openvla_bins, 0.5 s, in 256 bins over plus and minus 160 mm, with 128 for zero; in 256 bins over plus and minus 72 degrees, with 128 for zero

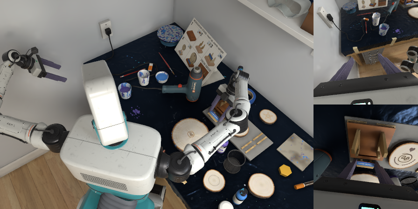R 323 55 1400, -34 72 61, 55 67 -49, 69. L -515 -168 1376, 58 18 80, 48 71 -51, 96. Base. Camera 1197, 0 -59 -81

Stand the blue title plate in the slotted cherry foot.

130 113 109 139 141 119 118 128 128 128 128 128 128 190 128 128 128
